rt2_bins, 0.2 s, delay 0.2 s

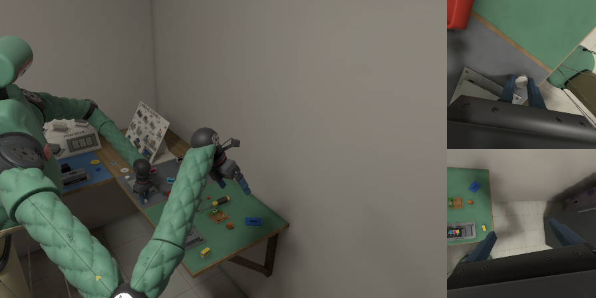R 723 -408 493, 48 -12 -87, 32 -90 30, 110. L 530 248 14, 0 0 -100, -82 -58 0, 25. Base. Camera 285 -1253 1177, 37 79 -49, 92 -40 4

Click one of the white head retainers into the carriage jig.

0 128 128 128 128 128 128 0 128 128 139 128 128 128 255 128 128 128
